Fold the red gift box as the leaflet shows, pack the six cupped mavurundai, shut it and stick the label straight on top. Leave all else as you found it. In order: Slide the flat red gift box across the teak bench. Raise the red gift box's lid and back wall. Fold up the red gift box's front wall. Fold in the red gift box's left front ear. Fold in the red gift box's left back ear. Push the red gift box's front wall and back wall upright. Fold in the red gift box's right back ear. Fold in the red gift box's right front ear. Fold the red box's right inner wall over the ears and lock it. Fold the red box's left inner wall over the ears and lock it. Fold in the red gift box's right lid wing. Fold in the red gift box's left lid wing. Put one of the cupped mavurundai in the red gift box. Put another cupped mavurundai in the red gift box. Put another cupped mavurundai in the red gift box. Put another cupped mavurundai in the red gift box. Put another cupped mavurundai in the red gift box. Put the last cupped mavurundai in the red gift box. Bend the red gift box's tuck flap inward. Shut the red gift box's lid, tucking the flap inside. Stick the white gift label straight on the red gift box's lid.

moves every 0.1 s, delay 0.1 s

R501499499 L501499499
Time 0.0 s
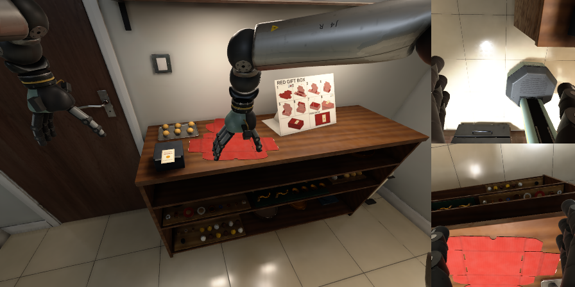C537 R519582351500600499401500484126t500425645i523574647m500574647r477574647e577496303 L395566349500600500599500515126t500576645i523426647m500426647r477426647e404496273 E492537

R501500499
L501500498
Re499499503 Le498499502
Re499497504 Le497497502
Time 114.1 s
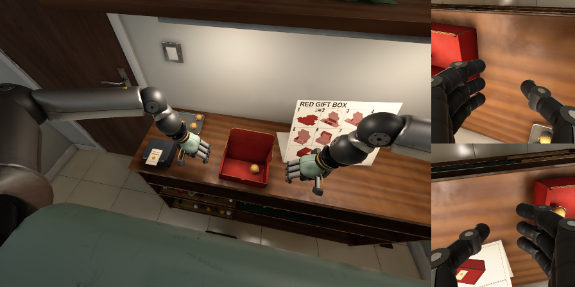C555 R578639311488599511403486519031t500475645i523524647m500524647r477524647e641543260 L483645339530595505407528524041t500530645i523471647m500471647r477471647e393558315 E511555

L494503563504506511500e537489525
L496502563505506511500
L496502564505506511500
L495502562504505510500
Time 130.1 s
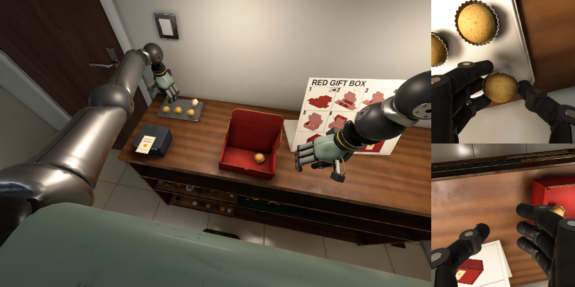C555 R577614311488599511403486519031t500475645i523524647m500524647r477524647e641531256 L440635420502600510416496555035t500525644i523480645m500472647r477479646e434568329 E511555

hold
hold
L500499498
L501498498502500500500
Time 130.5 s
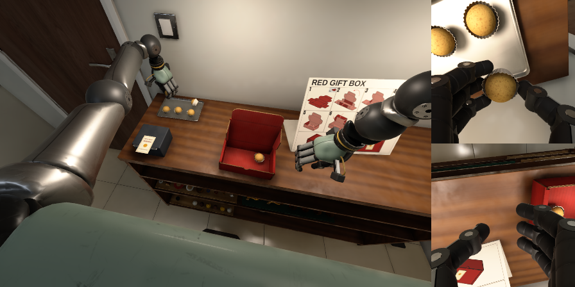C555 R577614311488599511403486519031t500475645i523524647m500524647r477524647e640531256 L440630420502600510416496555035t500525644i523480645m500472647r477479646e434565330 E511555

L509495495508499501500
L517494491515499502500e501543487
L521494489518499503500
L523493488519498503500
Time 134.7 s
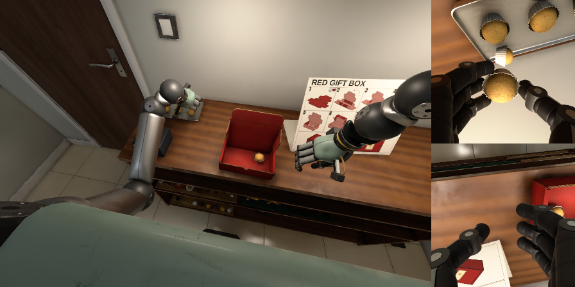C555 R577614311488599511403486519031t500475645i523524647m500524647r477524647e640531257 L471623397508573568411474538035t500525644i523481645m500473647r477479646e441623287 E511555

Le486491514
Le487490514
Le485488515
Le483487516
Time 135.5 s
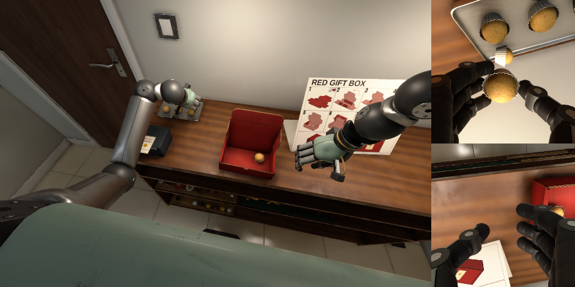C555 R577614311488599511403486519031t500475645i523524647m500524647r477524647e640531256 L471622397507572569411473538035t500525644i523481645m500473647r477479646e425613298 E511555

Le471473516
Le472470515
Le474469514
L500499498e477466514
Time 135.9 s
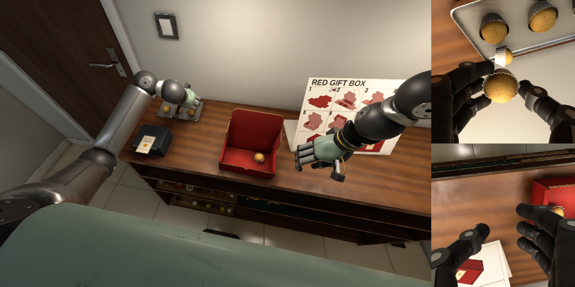C555 R577614311488599511403486519031t500475645i523524647m500524647r477524647e640531256 L471622397507572569411473538035t500525644i523481645m500473647r477479646e410598306 E511555

Le480467513
Le483467512
L499499499e484467510
Le488466510
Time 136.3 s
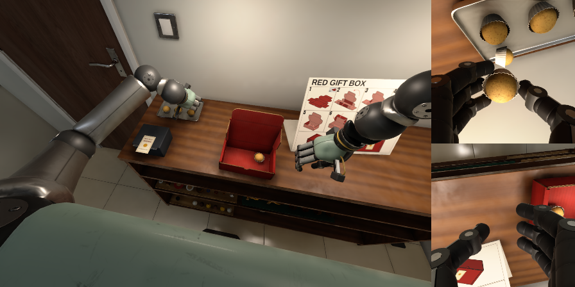C555 R577614311488599511403486519031t500475645i523524647m500524647r477524647e640531256 L471622397508572569411473538035t500525644i523481645m500473647r477479646e403588310 E511555

Le491467510
Le494467510
Le495466509
Le496458511
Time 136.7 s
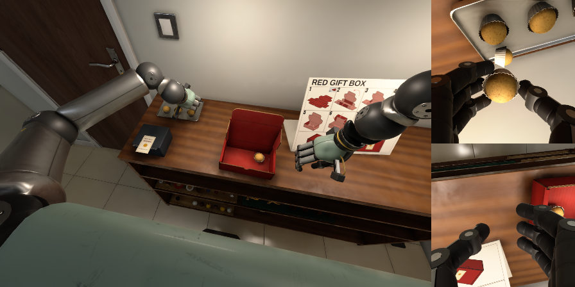C555 R577614311488599511403486519031t500475645i523524647m500524647r477524647e640531256 L471622397508572569411473538035t500525644i523481645m500473647r477479646e398575313 E511555

Le498465508
Le502471507
L499499499
L498499499
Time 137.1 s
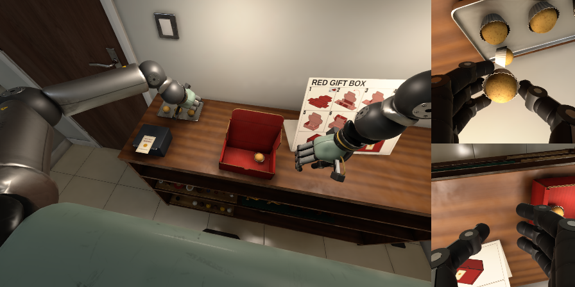C555 R577614311488599511403486519031t500475645i523524647m500524647r477524647e640531256 L471622397508572569411474538035t500525644i523481645m500473647r477479646e397559317 E511555

L499499498499500501500
hold
L500499500500500500500
L502500492499499500500
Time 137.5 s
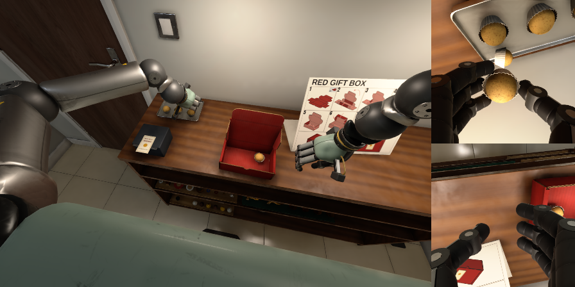C555 R577614311488599511403486519031t500475645i523524647m500524647r477524647e641531256 L471622397507573568411473538035t500525644i523481645m500473647r477479646e397558318 E511555

L507502467494496502500e512496509
L512502447490494504500e527486516
L513498443488492506500e535473523
L513495445487492506500e542453523
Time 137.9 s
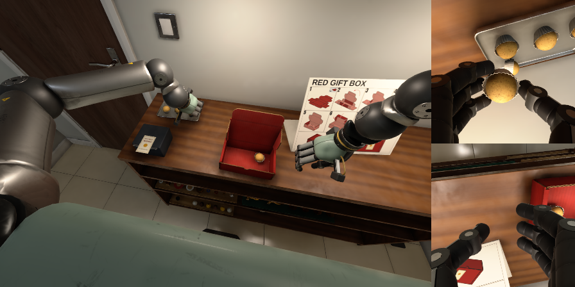C555 R577614311488599511403486519031t500475645i523524647m500524647r477524647e641531256 L474624385503578563410474536035t500525644i523481645m500473647r477479646e402556321 E511555

L512493445487491507500e550435519
L510492440485489507500e556430512
L509493437485489508500e555442505
L510494438485490508500e554451498
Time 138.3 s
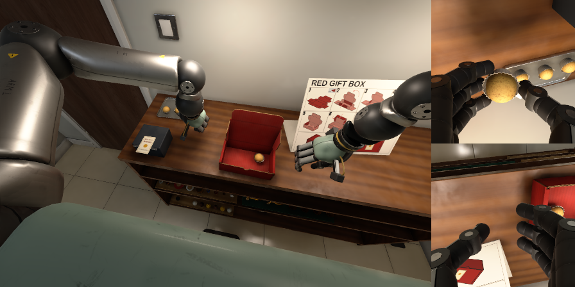C555 R577615311488599511403486519031t500475645i523524647m500524647r477524647e640531256 L480622360489588546408473529035t500525644i523481645m500473647r477479646e421531328 E511555

L514494439485490507500e556452492
L519494443485490506500e555456487
L531496454489493504500e562463482
L546498467494496502500e565476482
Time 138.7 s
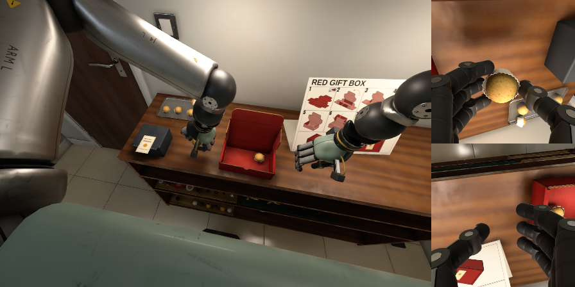C555 R577614311488599511403486519031t500475645i523524647m500524647r477524647e640531257 L486619334475594524407470522035t500525644i523481645m500473647r477479646e444511325 E511555

L556500477e563489482
L560501483e559500483
L557504498e552510486
L551507513
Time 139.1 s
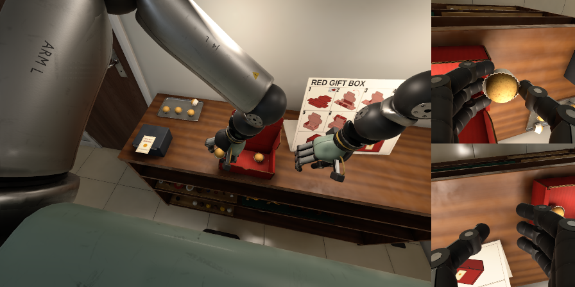C555 R577614312488599511403486519031t500475645i523524647m500524647r477524647e640531257 L509619324472594519407469521035t500525644i523481645m500473647r477479646e472504318 E511555

L537515523
L520524527e520530504
L505530525
L494533519
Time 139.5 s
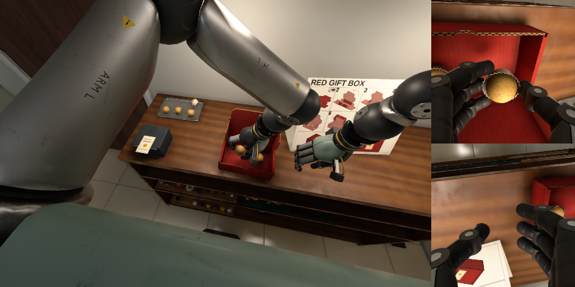C555 R576614312488599511403486519031t500475645i523524647m500524647r477524647e639531257 L526626332472594518407469521035t500525644i523481645m500473647r477479646e485514316 E511555

L489530512501501500500
L488524506e494524511
L492514502e492519510
L496506500
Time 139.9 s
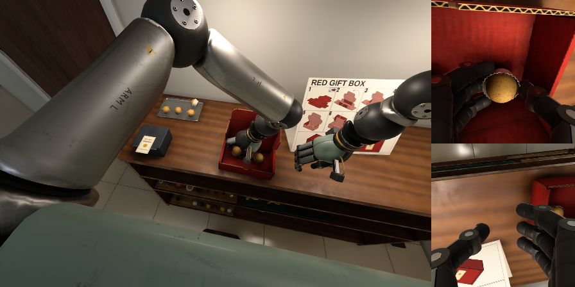C555 R576614311488599511403486519031t500475645i523524647m500524647r477524647e640531257 L523639338472594518408468521035t500525644i523481645m500473647r477479646e485524320 E511555

hold
hold
L499499499t500495499m500509498
L499500499t500498500m500504499
L498501500t500501500m500499500
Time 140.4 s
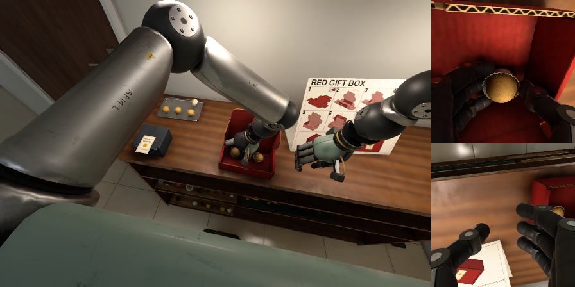C555 R577614311488599511403486519031t500475645i523524647m500524647r477524647e640531257 L522641339472594519408468521035t500526644i523481645m500473647r477479646e484526321 E511555

Li500499500r500499500
L499499499t500501500i500498500m500499500r500498500
L499498498t500501500m500499500
L499497499t500502500i500497500m500498500r500497500
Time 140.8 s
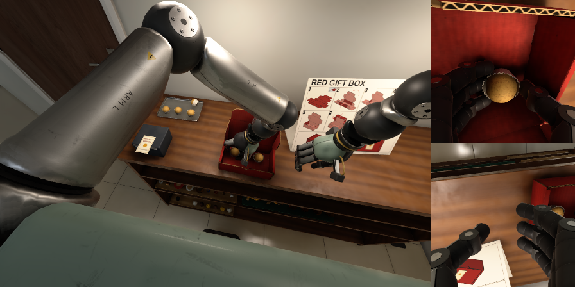C555 R577614311488599511403486519031t500475645i523524647m500524647r477524647e640531257 L522641339472594519407468521038t500527645i523480645m500471647r477479646e484527321 E511555

L500495499t500503500i500497500m500497500r500497500
L504486497m500498500
L508476493m500499500
L509471489i500496500m500501500r500497500
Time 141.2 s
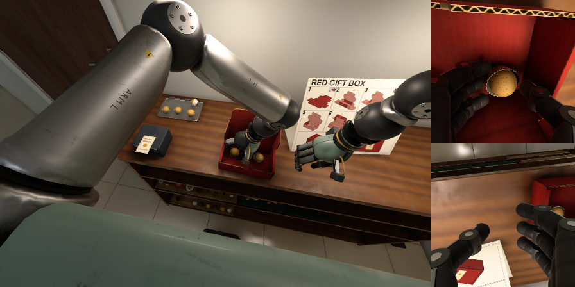C555 R577614311488599511403486519031t500475645i523524647m500524647r477524647e640531257 L523638338472594519407469521043t500529645i523477645m500469647r477475646e484525320 E511555

L507471486i500495501m500502500r500497501
L504472485r500497501
L499474484i500497501m500502500e500475489
L478480478e487470493
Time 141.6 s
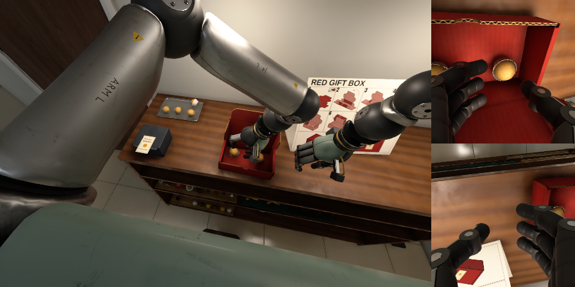C555 R576614311488599511403486519031t500475645i523524647m500524647r477524647e640531257 L527625332473594519407469521042t500530645i523473646m500470647r477472646e484514317 E511555

L456486473t500501500r500499500e468475504
L441491483i500499500e454483512
L436495498e448488513
L437498512499500499500e444492511
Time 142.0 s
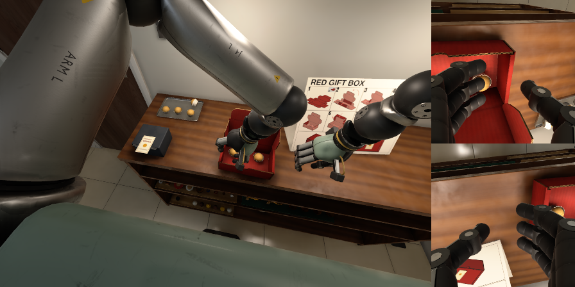C555 R576614312488599511403486519031t500475645i523524647m500524647r477524647e640531257 L511619325473594519407469521042t500530645i523472646m500471647r477472647e472506319 E511555

L441500522498502499500e441495509
L452501535496505497500e440503508
L465502546495509495500e442509506
L473503558495512493500
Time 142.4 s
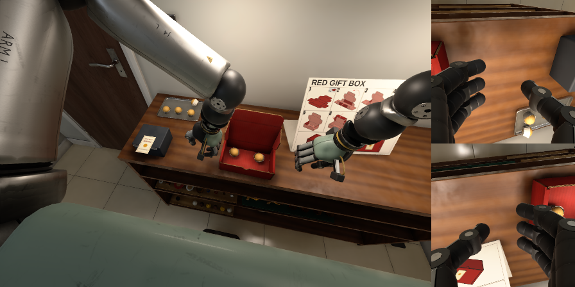C555 R577614312488599511403486519031t500475645i523524647m500524647r477524647e640531257 L487619334476596517407472526042t500531645i523471646m500471647r477471647e447504322 E511555

L480503565494514492500e457522505
L483503566493515492500e466529507
L484505565493515491500e477534509
L484506565494515491500e493531510
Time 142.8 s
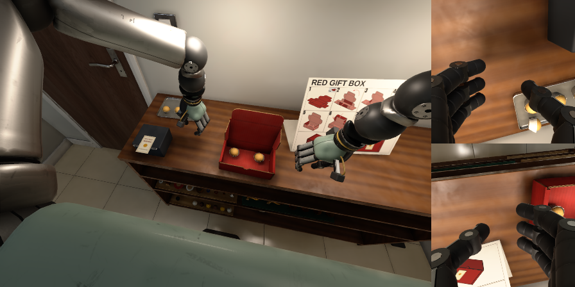C555 R577614311488599511403486519031t500475645i523524647m500524647r477524647e640531256 L478621362490599511412486546042t500531645i523471646m500471647r477471647e427513324 E511555

L484508565495514492500e511525511
L487512558496512493500e525523512
L490516549497510494500e533526512
L493514536498508496500
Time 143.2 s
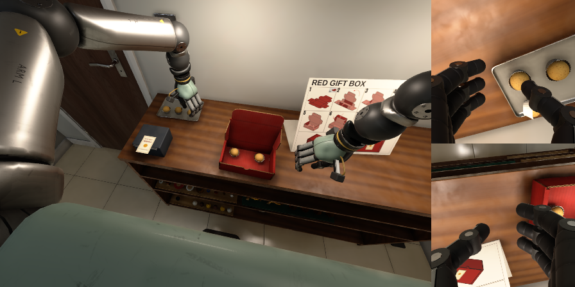C555 R577614311488599511403486519031t500475645i523524647m500524647r477524647e641531256 L471626389504600502422502563042t500531645i523471646m500471647r477471647e430525329 E511555

L497506517
L499500503501501499500
hold
hold
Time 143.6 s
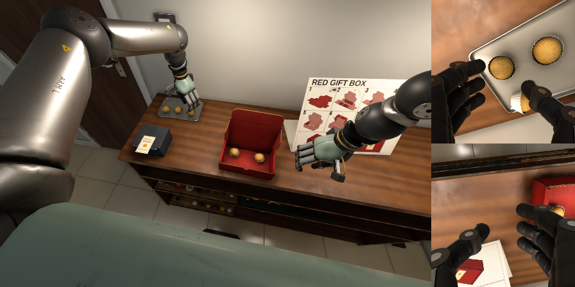C555 R577614311488599511403486519031t500475645i523524647m500524647r477524647e640531256 L469630398508600499427507568042t500531645i523471646m500471647r477471647e437530331 E511555

hold
hold
L501500499
L501500499
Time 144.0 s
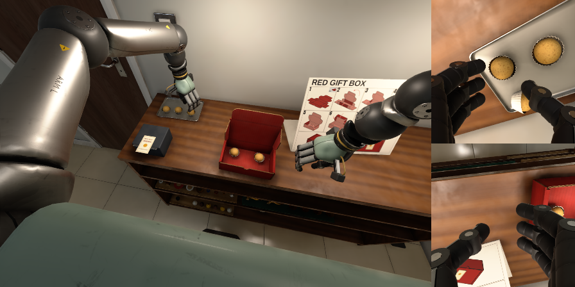C555 R577614311488599511403486519031t500475645i523524647m500524647r477524647e640531256 L469630399508600499427506568042t500531645i523471646m500471647r477471647e437531331 E511555

hold
hold
L500512496t500502500i500498500m500498500r500498500e503513502
L500525495e501524504
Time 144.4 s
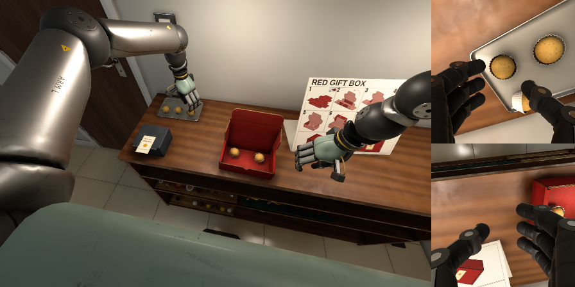C555 R577614311488599511403486519031t500475645i523524647m500524647r477524647e640531256 L470630399508600499427506568042t500531645i523471646m500471647r477471647e437531331 E511555

L500529496e502529504
L499523498
L499514498
hold
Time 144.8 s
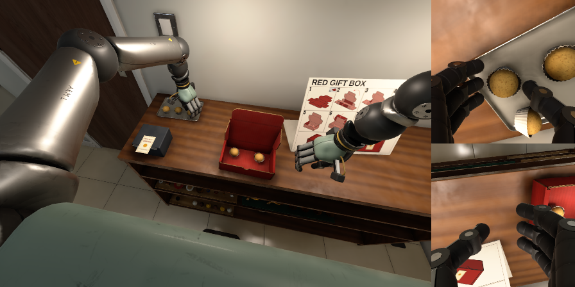C555 R577614311488599511403486519031t500475645i523524647m500524647r477524647e640531256 L470641397508600499427506568045t500532645i523470646m500469647r477470647e437540332 E511555

hold
hold
Lt500499500i500501500m500502500r500502500
L499498498t500495500i500504500m500505500r500505500
Lt500492500i500508500m500509500r500509500
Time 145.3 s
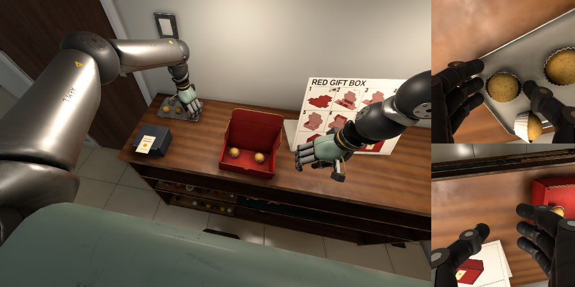C555 R577614311488599511403486519031t500475645i523524647m500524647r477524647e640531256 L470642398508600499427506568045t500532645i523470646m500469647r477470647e437541332 E511555

Lt500489500i500510500m500510500r500507500
Lt500501500i500504500m500500499r500505500
Li500504500m500500499r500505500
Lt500497499i500499500m500504499r500501500
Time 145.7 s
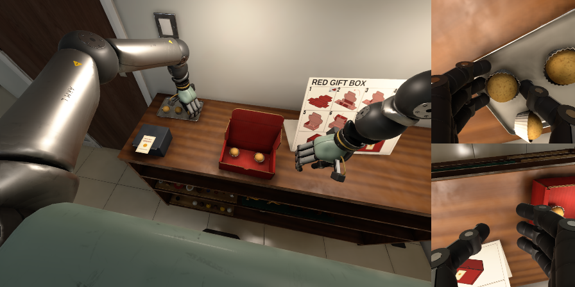C555 R577614311488599511403486519031t500475645i523524647m500524647r477524647e640531256 L470641397508600499427506568037t500528645i523478646m500473648r477477647e437540332 E511555

Lt500492498i500501499m500505499r500501499
Lt500488498i500502500m500507499r500502499
Lm500508499
Li500502500m500509498
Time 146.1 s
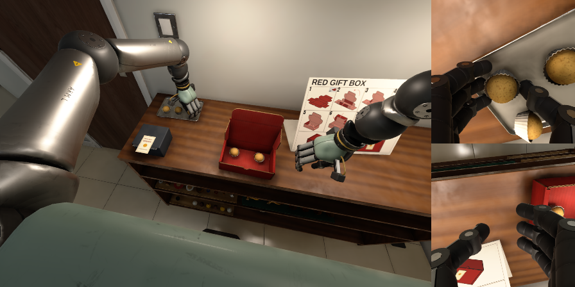C555 R577614311488599511403486519031t500475645i523524647m500524647r477524647e640531256 L470641397508600499427506568036t500527645i523479646m500473647r477480646e437540332 E511555

L500498499m500511497r500503499
L500492499t500493498
L499483499
L499472498
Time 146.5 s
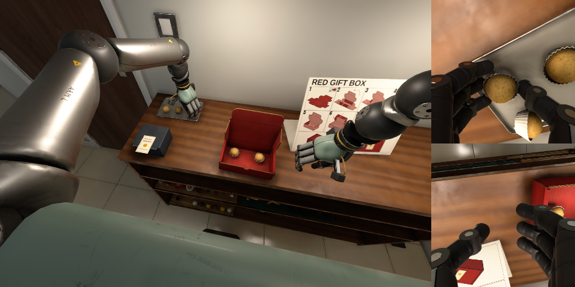C555 R577614311488599511403486519031t500475645i523524647m500524647r477524647e640531256 L470639398508600500427506568035t500525645i523481646m500472647r477480646e436538332 E511555

L499466498
L499477498
hold
hold
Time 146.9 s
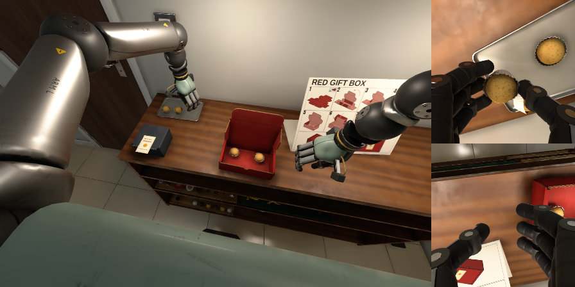C555 R577614311488599511403486519031t500475645i523524647m500524647r477524647e640531256 L470629398508600500427506568035t500525645i523481646m500472647r477480646e435533331 E511555

hold
hold
hold
L499498498
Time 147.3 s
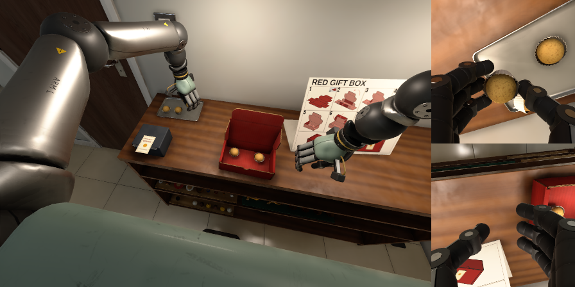C555 R577614311488599511403486519031t500475645i523524647m500524647r477524647e640531256 L470629397508600499427506568035t500525645i523481646m500472647r477480646e435533331 E511555

L499498498
hold
L499499498
hold
hold
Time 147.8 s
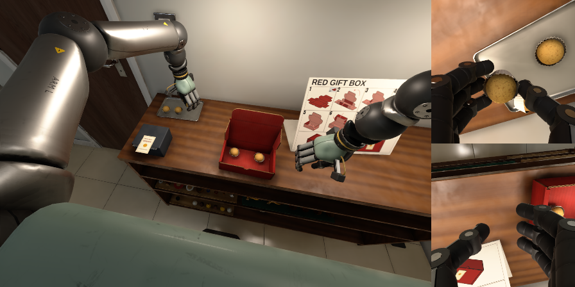C555 R577614311488599511403486519031t500475645i523524647m500524647r477524647e640531256 L470629397508600499427506568035t500525645i523481646m500472647r477480646e435533331 E511555

L504490476498496499500
L509482453496491497500
L510482441496489495500
L510489438496488494500e456496486
